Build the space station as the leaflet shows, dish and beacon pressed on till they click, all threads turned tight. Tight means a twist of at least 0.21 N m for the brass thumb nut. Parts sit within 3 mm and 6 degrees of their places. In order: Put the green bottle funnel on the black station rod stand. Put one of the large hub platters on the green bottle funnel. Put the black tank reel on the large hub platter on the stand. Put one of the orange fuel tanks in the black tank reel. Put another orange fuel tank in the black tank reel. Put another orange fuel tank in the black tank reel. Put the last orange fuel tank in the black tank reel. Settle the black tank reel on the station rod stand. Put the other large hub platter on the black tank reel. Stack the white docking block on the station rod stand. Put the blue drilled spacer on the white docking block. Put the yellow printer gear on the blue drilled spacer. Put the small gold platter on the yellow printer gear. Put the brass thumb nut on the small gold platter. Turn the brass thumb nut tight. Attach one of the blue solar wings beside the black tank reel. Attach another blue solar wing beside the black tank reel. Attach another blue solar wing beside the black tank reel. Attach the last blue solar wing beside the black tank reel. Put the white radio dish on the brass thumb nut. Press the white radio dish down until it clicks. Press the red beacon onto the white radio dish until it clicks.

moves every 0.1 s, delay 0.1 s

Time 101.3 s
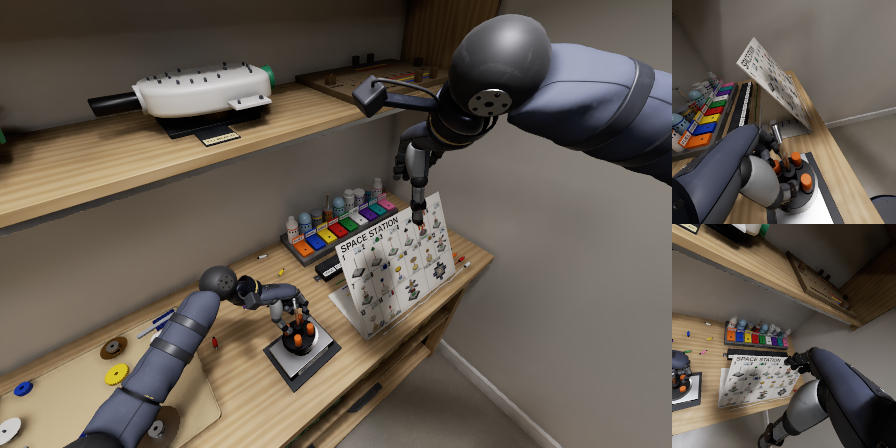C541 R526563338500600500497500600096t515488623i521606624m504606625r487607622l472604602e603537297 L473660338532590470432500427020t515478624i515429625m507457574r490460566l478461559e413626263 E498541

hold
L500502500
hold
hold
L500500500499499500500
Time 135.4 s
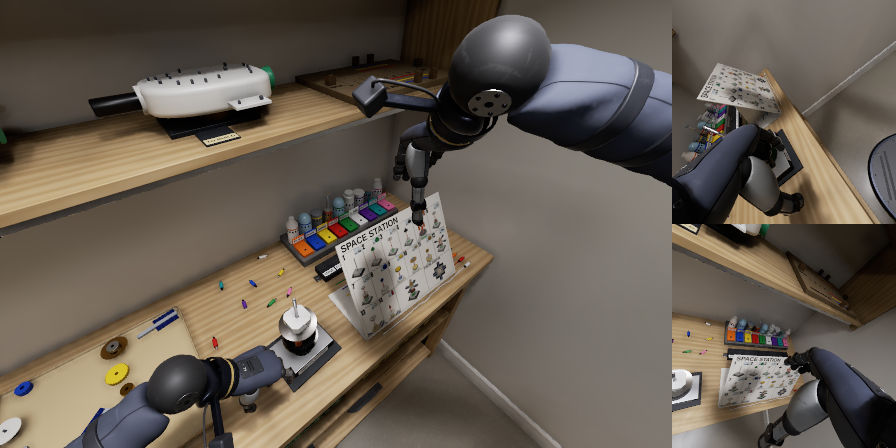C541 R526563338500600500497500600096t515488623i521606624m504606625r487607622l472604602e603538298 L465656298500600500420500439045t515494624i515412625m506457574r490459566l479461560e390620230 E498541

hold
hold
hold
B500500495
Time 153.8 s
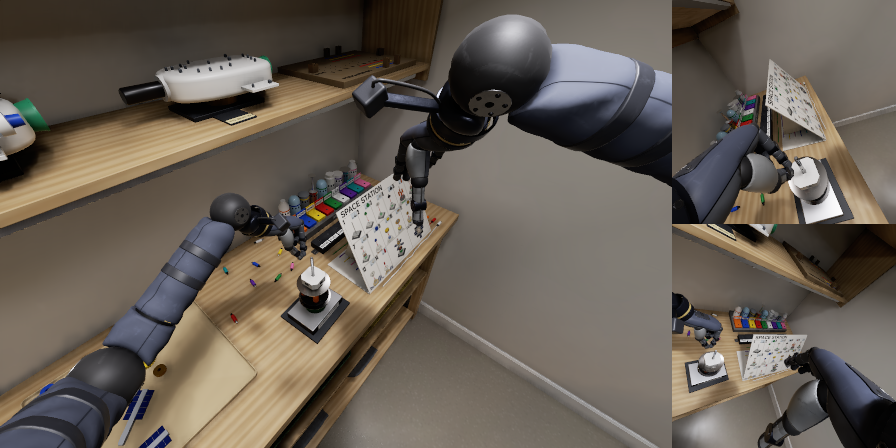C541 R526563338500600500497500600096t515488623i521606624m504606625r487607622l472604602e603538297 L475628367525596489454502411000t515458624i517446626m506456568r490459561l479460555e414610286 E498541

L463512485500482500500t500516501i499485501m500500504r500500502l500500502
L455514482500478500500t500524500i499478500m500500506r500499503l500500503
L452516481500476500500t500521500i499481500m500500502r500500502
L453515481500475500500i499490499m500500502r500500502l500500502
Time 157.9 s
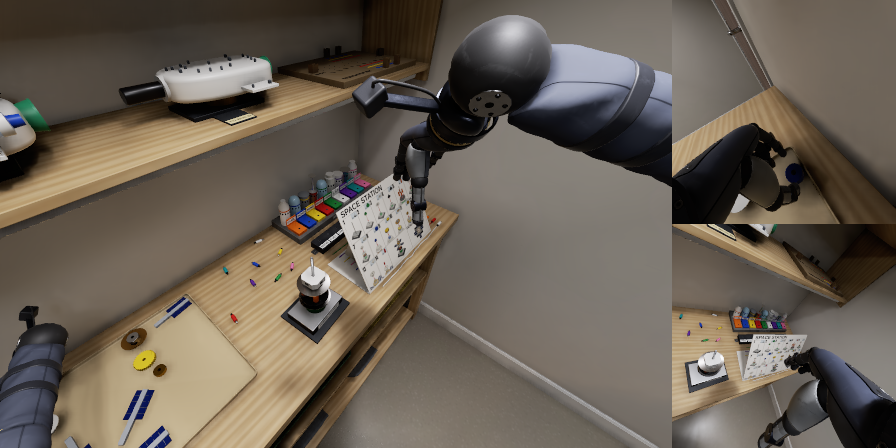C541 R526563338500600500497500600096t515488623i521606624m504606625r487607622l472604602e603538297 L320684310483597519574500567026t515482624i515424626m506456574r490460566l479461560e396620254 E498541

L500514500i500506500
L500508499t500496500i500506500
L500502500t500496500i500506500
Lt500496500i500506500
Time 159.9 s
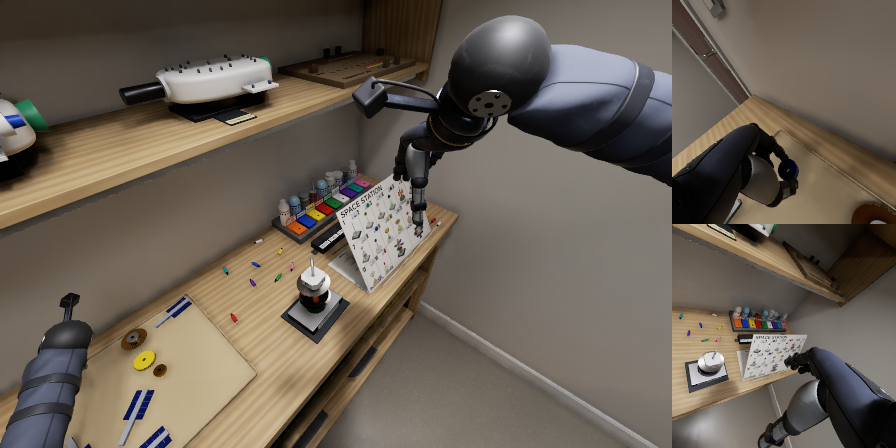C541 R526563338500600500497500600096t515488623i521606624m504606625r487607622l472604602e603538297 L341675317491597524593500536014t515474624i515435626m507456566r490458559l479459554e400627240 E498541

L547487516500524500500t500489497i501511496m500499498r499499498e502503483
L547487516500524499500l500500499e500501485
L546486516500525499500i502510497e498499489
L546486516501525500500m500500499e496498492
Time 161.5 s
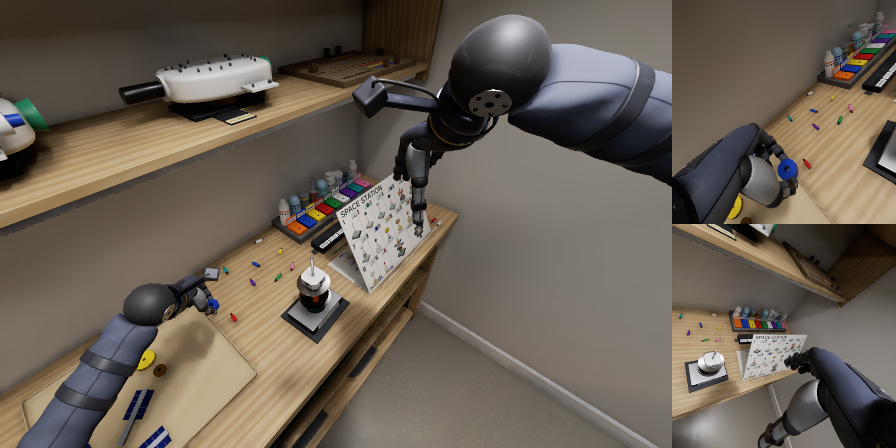C541 R526563338500600500497500600096t515488623i521606624m504606625r487607622l472604602e603538297 L423649346523597511544500410013t516474624i515435625m507455563r490457556l478459551e395623245 E498541

L545481518500524499500
L545481518500523499500
L546480518500523499500
L546479517501523499500t500491498i502509498
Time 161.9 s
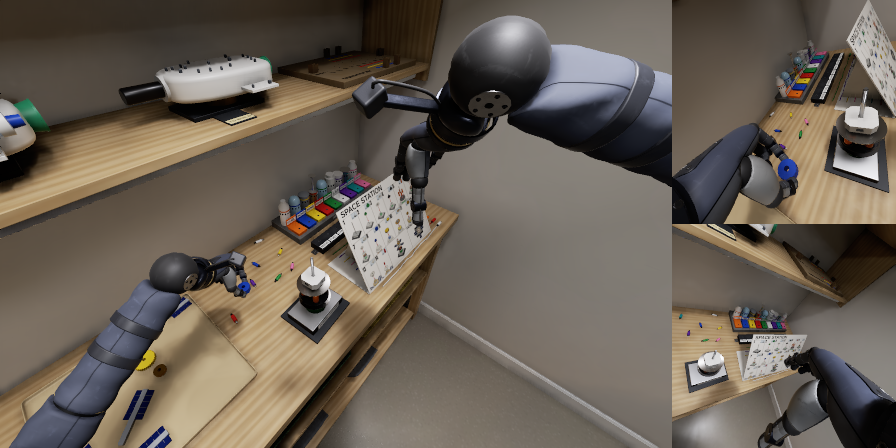C541 R526563338500600500497500600096t515488623i521606624m504606625r487607622l472604602e603538297 L443641353525597502509499400013t516474624i515435625m507455563r490457556l478459551e398620260 E498541

L545480517501522500500t500490498i502510497
L544481517500522500500t500489498i502511497
L541484517500520500500t500491498i501509497
L535487516500518499500t500489498i501510498
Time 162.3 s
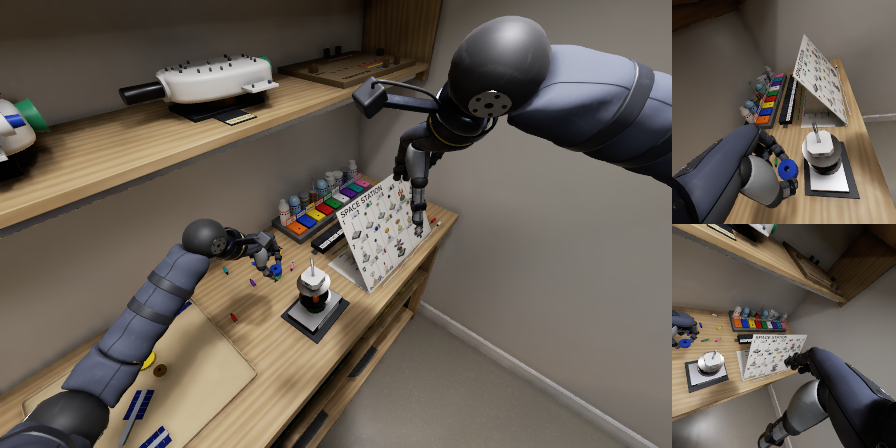C541 R526563338500600500497500600096t515488623i521606624m504606625r487607622l472604602e603538297 L462632361524597493475500403014t515474624i516436625m507455563r490457556l478459551e406615276 E498541

L528492514500515499500t500490498i501509498
L520495512501511500500t500489498i501510498
L511498507501506500500t500494499i501507498
Lt500496499i501505499m500500501r500500501l501500501
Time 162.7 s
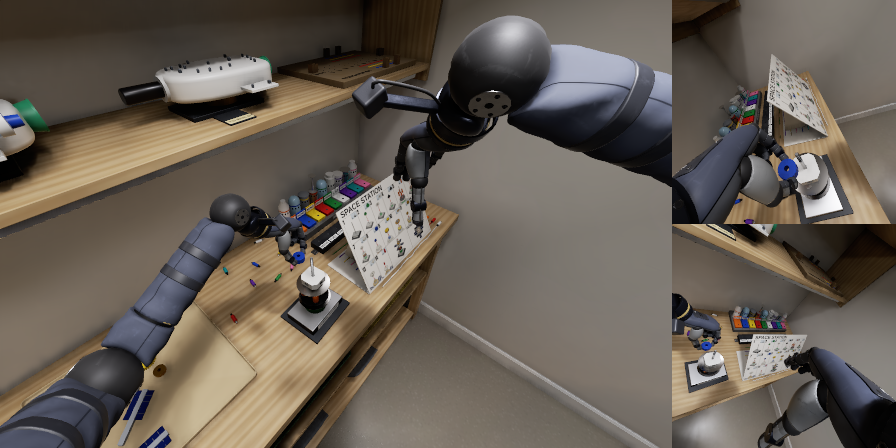C541 R526563338500600500497500600096t515488623i521606624m504606625r487607622l472604602e603538297 L475628367522597488454500411014t515474624i515435626m507455563r490457556l478459551e415609287 E498541

Lm500501503
L499500499r500501502l501501502
Lm500501503
hold
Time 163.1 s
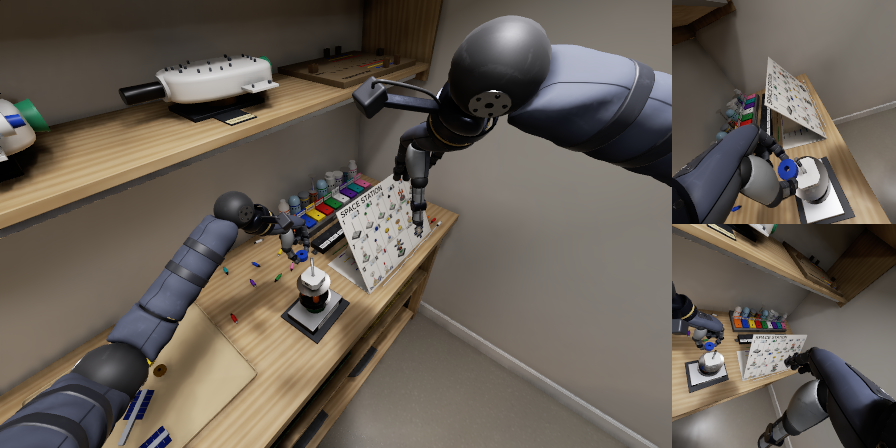C541 R526563338500600500496500600096t515488623i521606624m504606625r487607622l472604602e603538297 L476628367522597488452500412014t515474624i515435626m507456564r490458557l479459552e415609287 E498541

hold
L506501502500500499500
L512501504
L514501504500500499500
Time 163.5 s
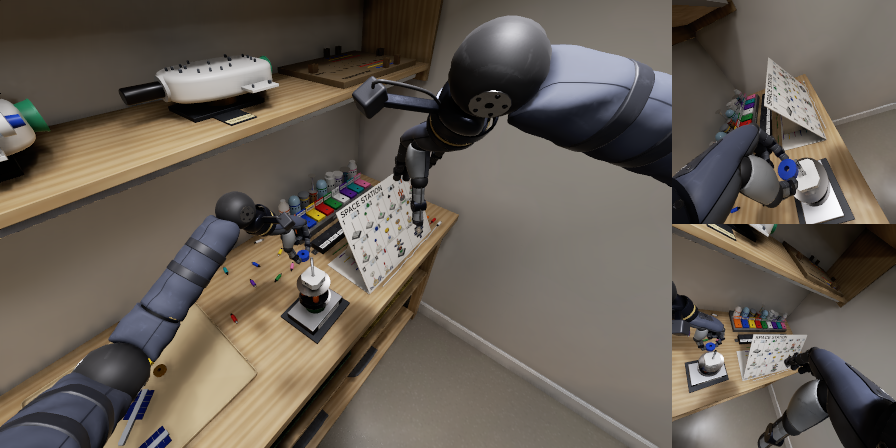C541 R526563338500600500497500600096t515488623i521606624m504606625r487607622l472604602e603538297 L477629368523596488453500412014t515474624i516435626m507456566r490458559l479460553e416609288 E498541

L512501504
L507502502
hold
L500503500
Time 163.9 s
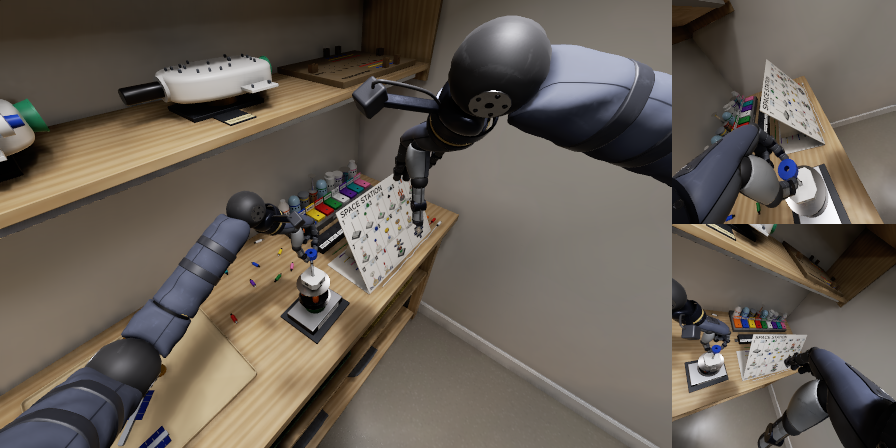C541 R526563338500600500497500600096t515488623i521606624m504606625r487607622l472604602e603538297 L481629369524596488453501412014t515474624i516435626m507456566r490458559l479460553e419609289 E498541

L499505500
L500506500
L500506500
hold
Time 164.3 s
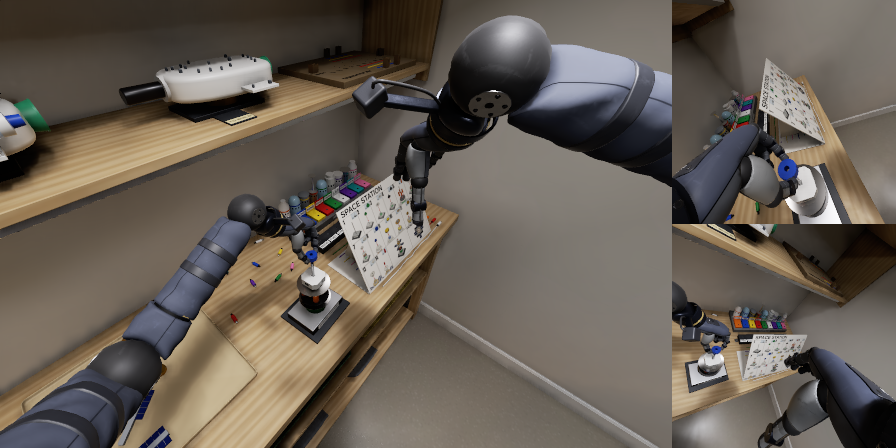C541 R526563338500600500497500600096t515488623i521606624m504606625r487607622l472604602e603538297 L482631369524596488453501412014t515474624i516435626m507456566r490458559l479460553e420609289 E498541

hold
hold
L499505499
L500511500
L500514500
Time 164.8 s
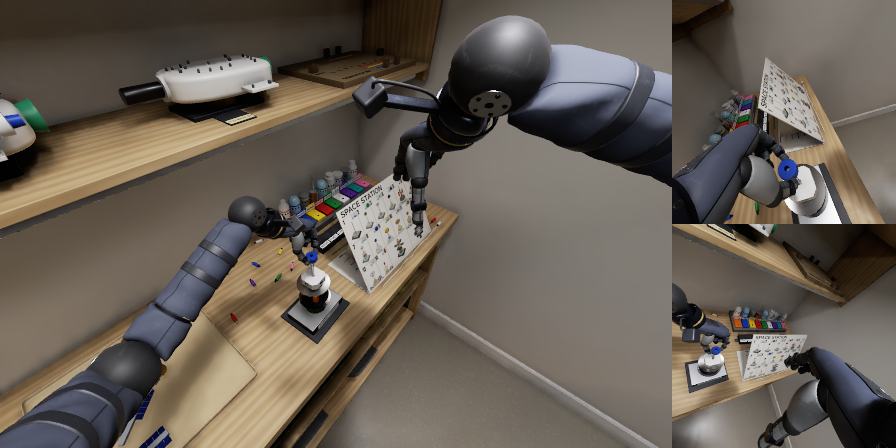C541 R526563338500600500497500600096t515488623i521606624m504606625r487607622l472604602e603538297 L481633369524596488453501412014t515474624i516435626m507456566r490458559l479460553e420610288 E498541

L500513500
L500511500
L500508499
L500504499
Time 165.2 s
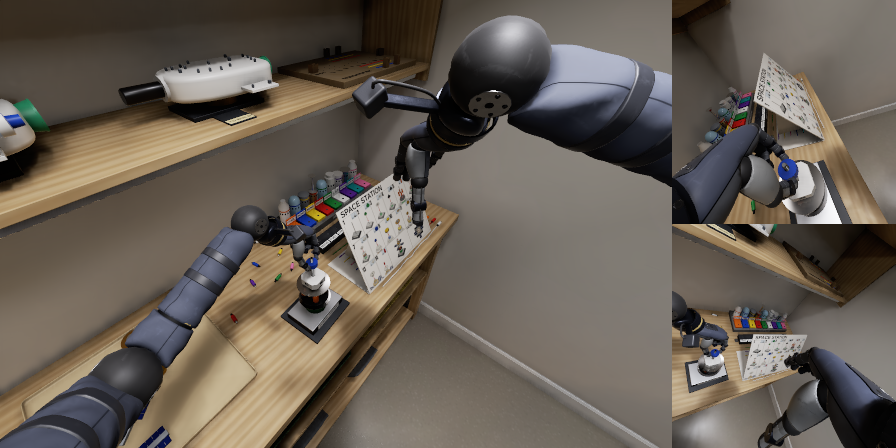C541 R526563338500600500497500600096t515488623i521606624m504606625r487607622l472604602e603538297 L481638369524596488453501412014t515474624i516435626m507456566r490458559l479460553e420612287 E498541

hold
hold
L500508500
L500516500
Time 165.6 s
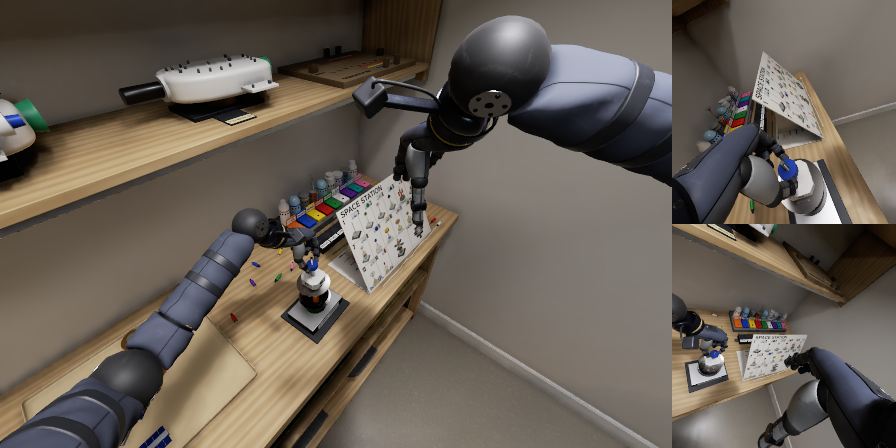C541 R526563338500600500497500600096t515488623i521606624m504606625r487607622l472604602e603538297 L481639369524596488453501412014t515474624i516435626m507456566r490458559l479460553e420612286 E498541

L500518500
L500514500
L500511500
L500509500t501496499i500504499r500500501
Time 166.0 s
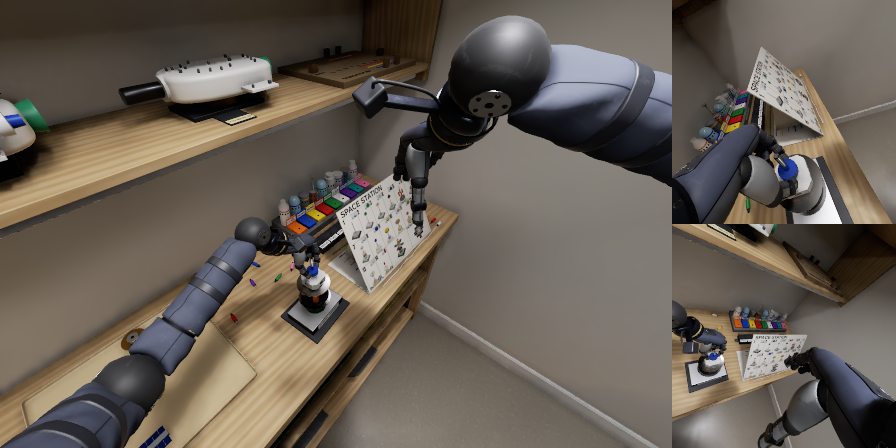C541 R526563338500600500497500600096t515488623i521606624m504606625r487607622l472604602e603538297 L481646369524596488453501412014t515474624i516435626m507456566r490458559l479460553e421614285 E498541

L500505500t500499500i500501500r500500501
Lt500501500i500499500r500500499
Lt499502500i500498500r500500499
Lt499504500i500497500
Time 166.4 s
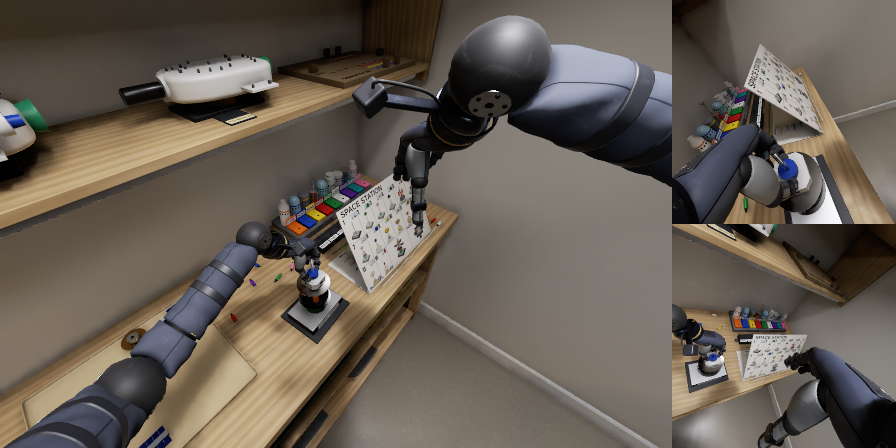C541 R526563338500600500497500600096t515488623i521606624m504606625r487607622l472604602e603538297 L481648369524596488453501412015t515475624i515434626m507456566r490458559l479460553e422615285 E498541

Lt500505500i500496500
Lt500508500i500492500m500500502r500501503l500500502
Lt500508500m500500505r500501505
Lt500504500m499500506
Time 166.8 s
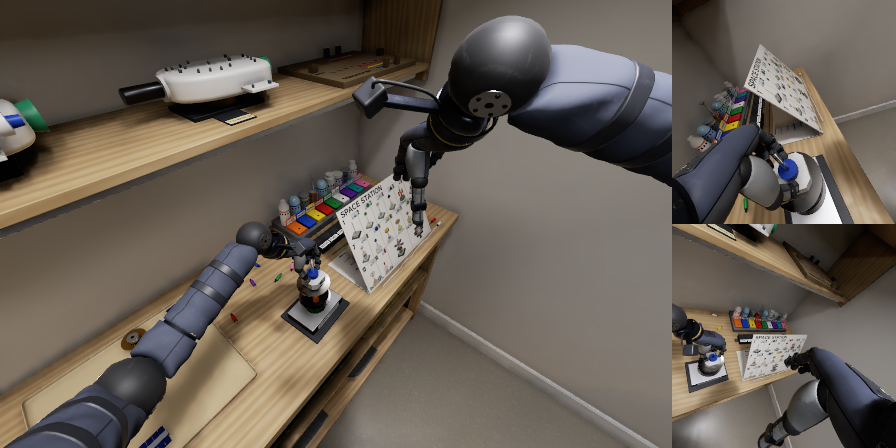C541 R526563338500600500497500600096t515488623i521606624m504606625r487607622l472604602e603538297 L481648369524596488453501412022t515480624i515429626m507456567r490459559l479460554e422614285 E498541

Lt500499500m499500505r500500504l500500502
L499499500t500497500i500500499
L491495504r500500502l500500502
L483490509m500500501l500500502
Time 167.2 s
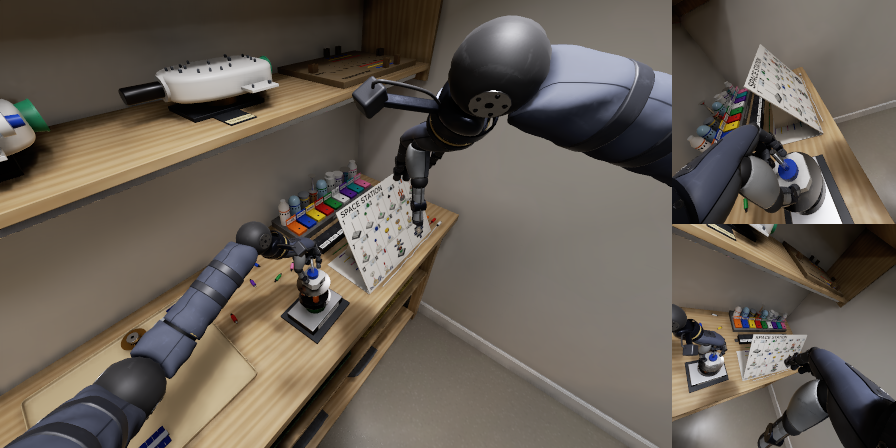C541 R526563338500600500497500600096t515488623i521606624m504606625r487607622l472604602e603538297 L481648369524596488453501412027t515483624i515425626m506456573r490459565l478460556e421614284 E498541

L479488511
L481489510r500500501
L489494506
L497498502l501501501
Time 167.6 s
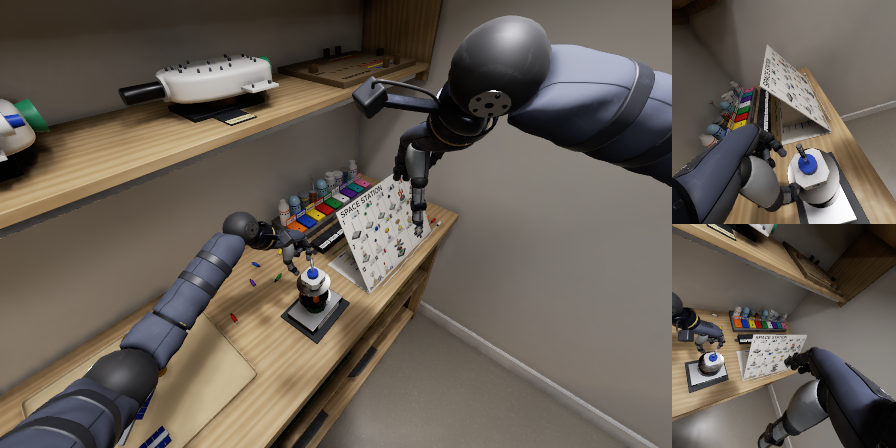C541 R526563338500600500497500600096t515488623i521606624m504606625r487607622l472604602e603538297 L474644373524596488453501412026t515482624i515425625m506457574r490460566l478460558e419611287 E498541

L500500500
hold
L498500499t500505500i499495500
L489504495500498500500t500510500i499490500
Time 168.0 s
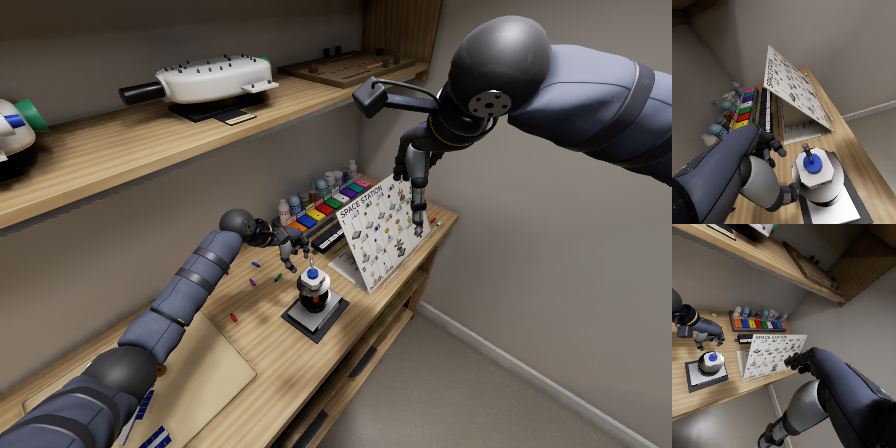C541 R526563338500600500497500600096t515488623i521606624m504606625r487607622l472604602e603538297 L473643374524596488453501412026t515482624i515425625m506457574r490460566l479461559e418611287 E498541

L478508491500497500500
L466511486500495500500i500495500
L459513482500494500500
L455515480500494500500
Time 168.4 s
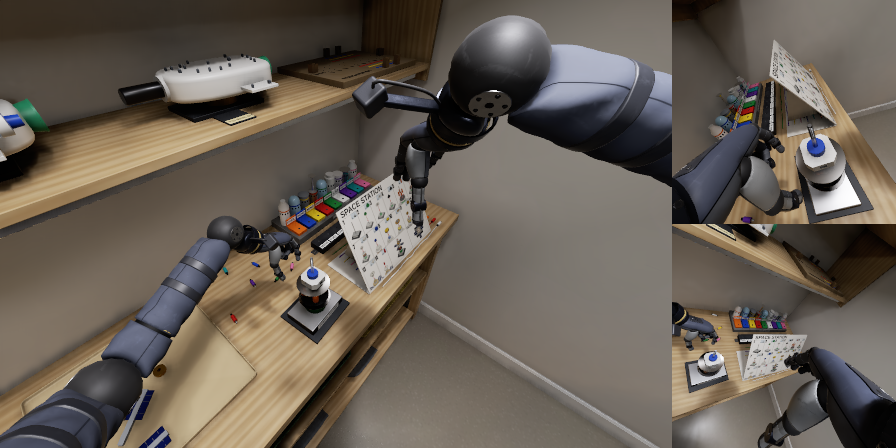C541 R526563338500600500496500600096t515488623i521606624m504606625r487607622l472604602e603538297 L464646371524596489457501410040t515491624i514415625m506457574r490460566l479461559e412613281 E498541

L455515481500494500500
L455515481500494500500
L455515481500494500500
L455515481500494500500
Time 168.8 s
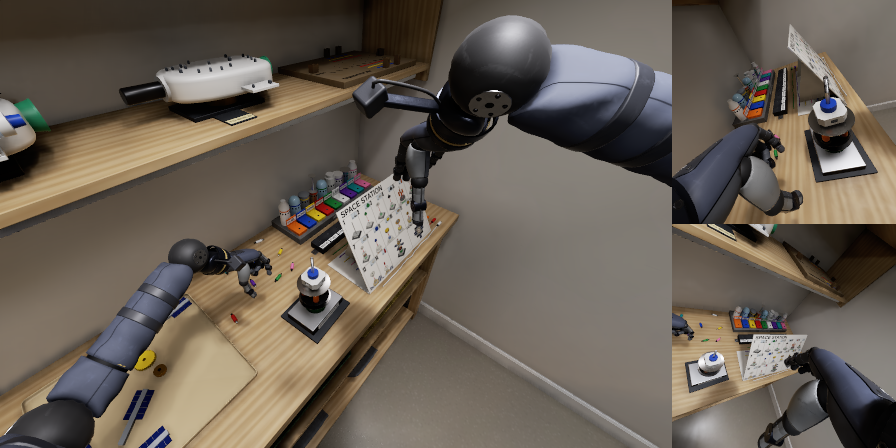C541 R526563338500600500496500600096t515488623i521606624m504606625r487607622l472604602e603538297 L445653362525596492465501406040t515491624i515415625m506457574r490460566l479461559e400616269 E498541

L455515481499494500500
L455515481499494500500
L455515481500493500500
L455516480500493501500
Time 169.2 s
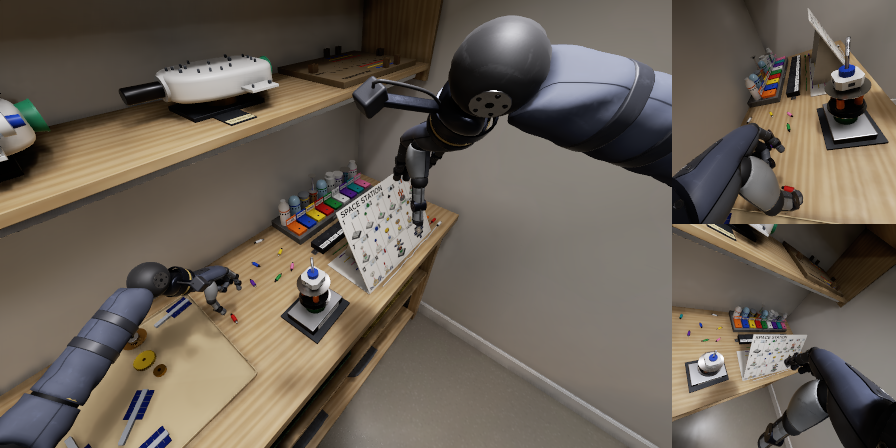C541 R526563338500600500497500600096t515488623i521606624m504606625r487607622l472604602e603538297 L428658355526596493473501404040t515491624i515415625m506457574r490460566l479461559e391616256 E498541

L455516481500494501500
L455515481500494500500
L455515481500494500500
L455516481499494500500
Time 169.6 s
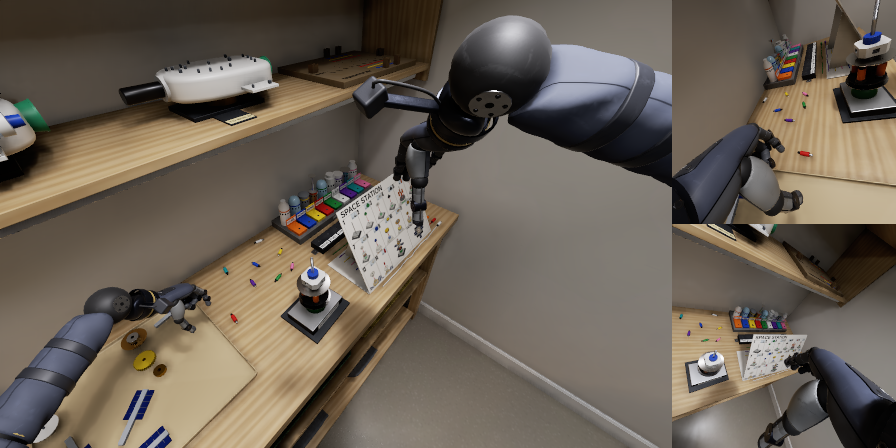C541 R526563338500600500497500600096t515488623i521606624m504606625r487607622l472604602e603538297 L406666346526596497484501401040t515491624i515415625m506457574r490460566l479461559e384614245 E498541

L455516481499494500500
L454515481500493501500
L455515481500493501500
L457514481500494500500
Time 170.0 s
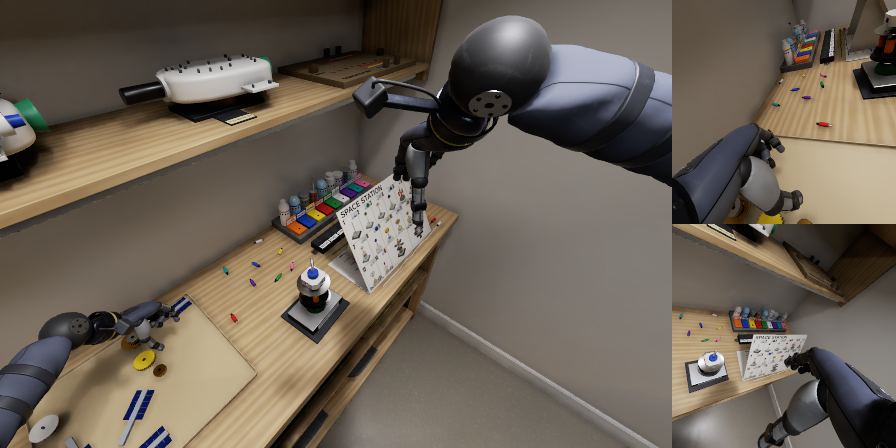C541 R526563338500600500497500600096t515488623i521606624m504606625r487607622l472604602e603538297 L388672339527596498492500400040t515491624i515415625m506457574r490460566l479461559e380611237 E498541

L459514482500495500500
L467511486500495501500
L478508490
L489504495499498500500
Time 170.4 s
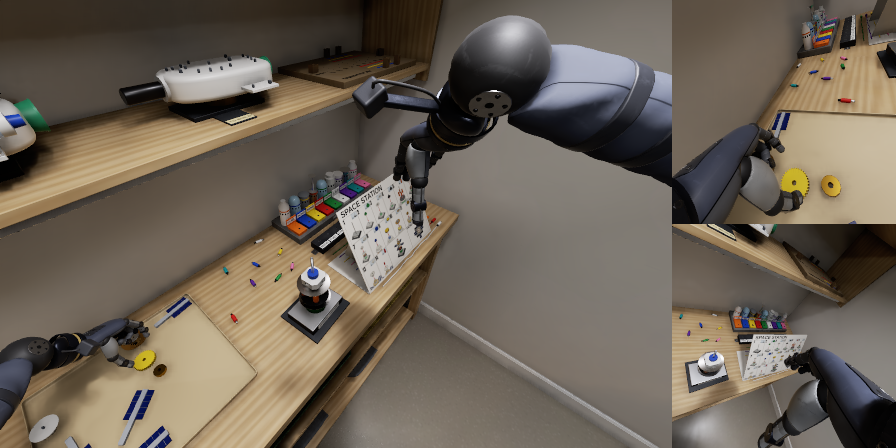C541 R526563338500600500497500600096t515488623i521606624m504606625r487607622l472604602e604538297 L369678330526597501502501400040t515491624i515415625m506457574r490460566l479461559e379610234 E498541

hold
L500500500
hold
hold
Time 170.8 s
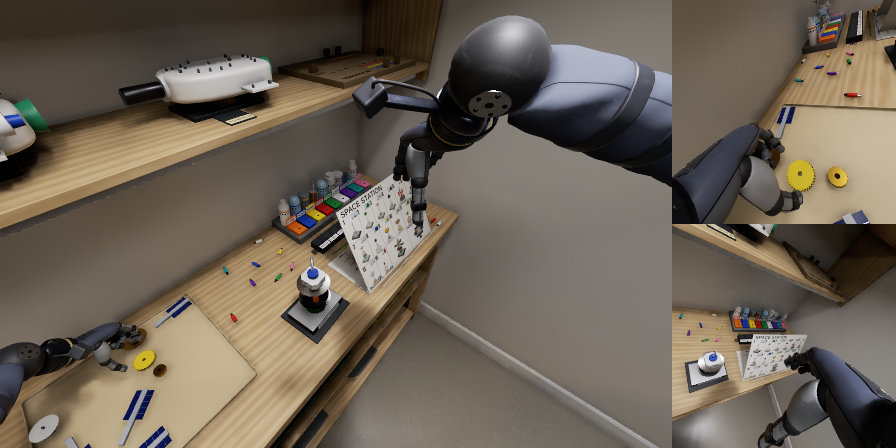C541 R526563338500600500497500600096t515488623i521606624m504606625r487607622l472604602e603538297 L366679329526596501503500400040t515491624i515415625m506457574r490460566l479461559e379610234 E498541

L504508500
L507515500
L507519500500501501500
L504518501t500494500i500505500
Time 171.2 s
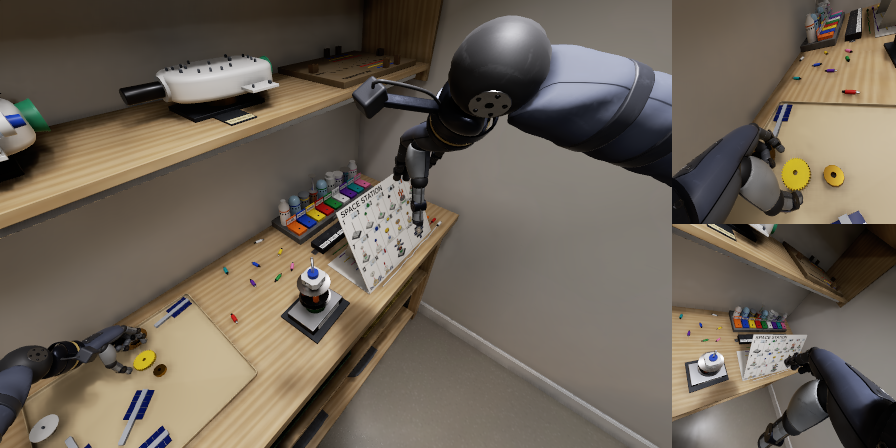C541 R526563338500600500497500600096t515488623i521606624m504606625r487607622l472604602e603538297 L367684329526597500503500400040t515491624i515415625m506457574r490460566l479461559e381612235 E498541

L503516501t500493500i500506500
L501513500i500506500
L501509499t500496500i500505500
Lt500497500i500505500
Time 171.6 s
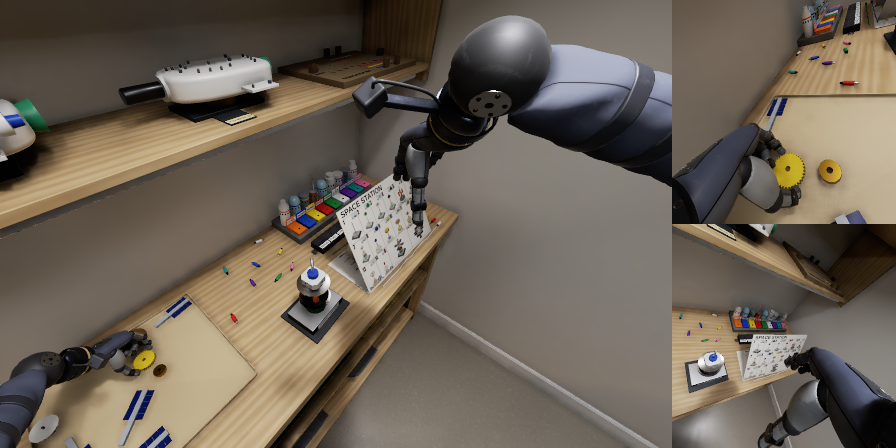C541 R526563338500600500497500600096t515488623i521606624m504606625r487607622l472604602e603538297 L368690329525597500502500400031t515485624i515421625m506457574r490460566l479461559e384615237 E498541

Lt500497500i500505500
Lt500496500i500504500
Lt500499500i501500500
Lt501495500i501504500m500500499r500500499
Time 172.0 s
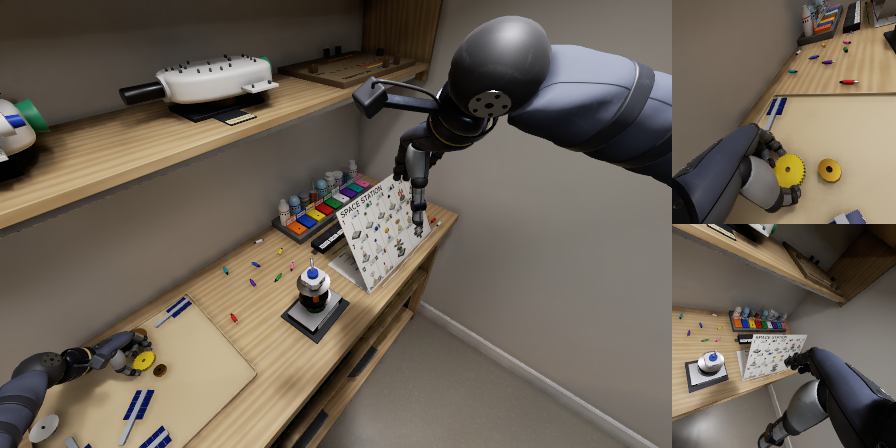C541 R526563338500600500497500600096t515488623i521606624m504606625r487607622l472604602e603538297 L368690329525597500502500400029t515485624i515425625m506457574r490460566l479461559e384615238 E498541

Lt501490499i501508499m500500497r500500497l500500498
Lt501488498i501511498
Lt501488498m500500497r500500497l501500497
Lt501487498i501511498m500500497r500500497
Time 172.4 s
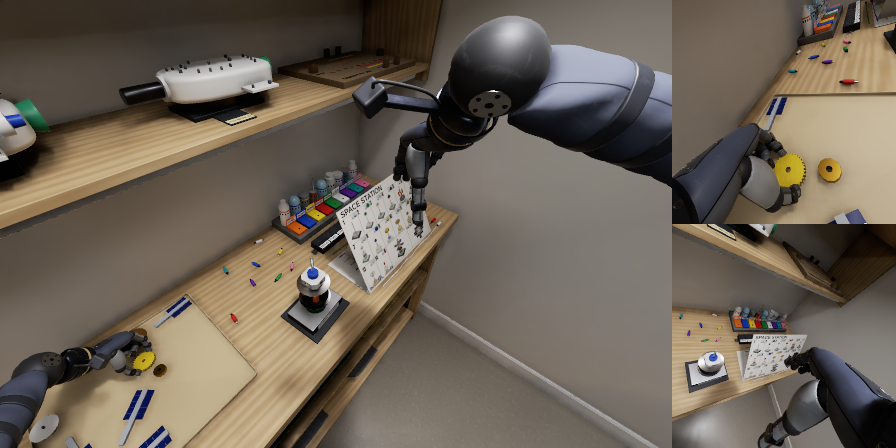C541 R526563338500600500497500600096t515488623i521606624m504606625r487607622l472604602e603538298 L368690329525597500502500400027t515484624i516427625m506457571r490460564l479461557e384615238 E498541

L500499501m500500497r500500497l501499498
L500492501m500500497r500500497l500500498
L500484501m500500497r500500497l500500498
L504477501
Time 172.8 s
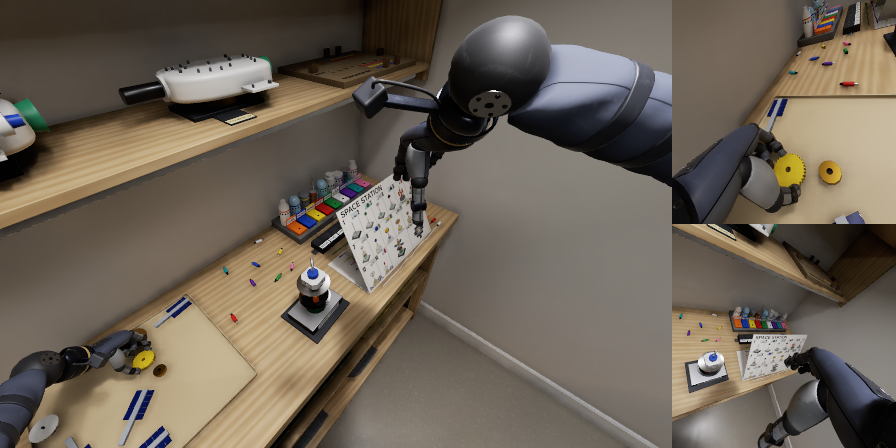C541 R526563338500600500497500600096t515488623i521606624m504606625r487607622l472604602e603538297 L369688329525597500502500400026t515483624i516427625m506456568r490460560l479460555e384615237 E498541

L511475503501502500500m500500497r500499497l500499498
L523475509501504499500
L534477515500505499500
L540477518500506500500m500499498r499499499l500499499
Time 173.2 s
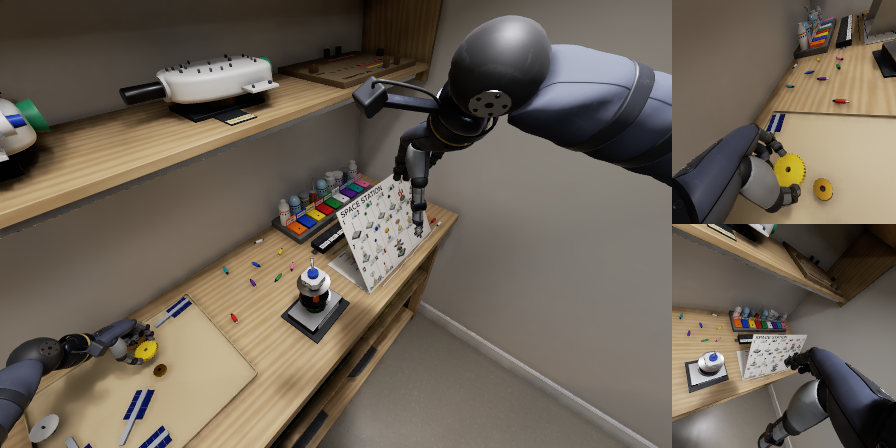C541 R526563338500600500497500600096t515488623i521606624m504606625r487607622l472604602e603538298 L376678332526597500499501400026t515483624i516427625m506456564r490459557l479459552e380612234 E498541

L542476518500506500500
L543476518500506500500
L543476518500507500500r500499499l500499499
L543476518500507500500
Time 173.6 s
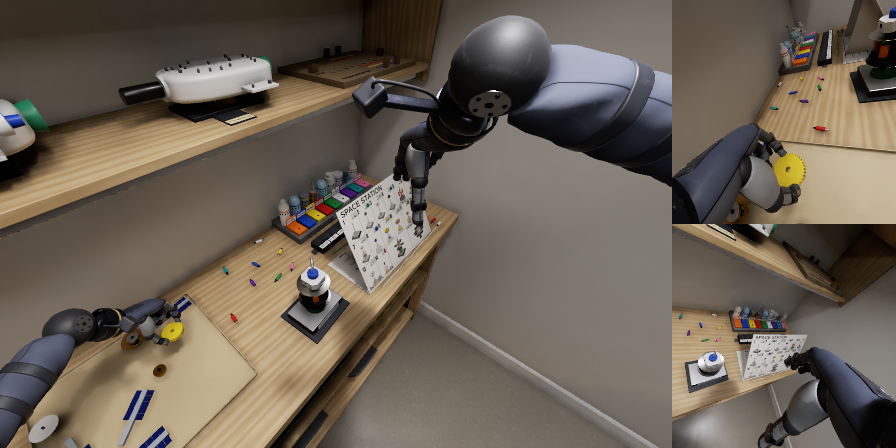C541 R526563338500600500497500600096t515488623i521606624m504606625r487607622l472604602e603538297 L394668340525597498490500401027t515483624i516427625m506455563r490458557l478459552e380611238 E498541

L543477518500507499500
L543477518500506499500
L542477518500506500500
L542476518500507500500
